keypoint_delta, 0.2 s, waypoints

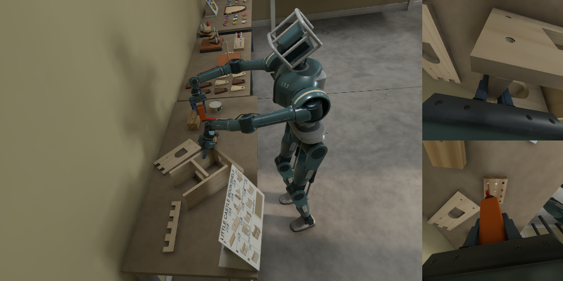R -269 1181 1538, 10 91 -41, 97 0 22, 42. L -274 1281 1233, -40 87 -30, 59 0 -81, 18. Base. Camera 1386, -12 68 72, 99 17 0

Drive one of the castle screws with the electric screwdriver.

R500504499509500502490500498 L500499500490500515511500486 B500500500
